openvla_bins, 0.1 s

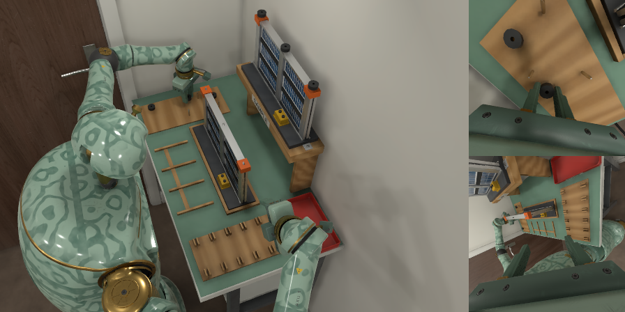R 83 147 1070, -25 -8 96, 26 95 15, 69. L -181 -229 1741, -1 61 79, -49 69 -53, 27. Base. Camera 1259, 1 -61 -79

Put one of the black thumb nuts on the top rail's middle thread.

128 128 128 128 128 128 160 128 117 114 128 128 128 0 128 128 128
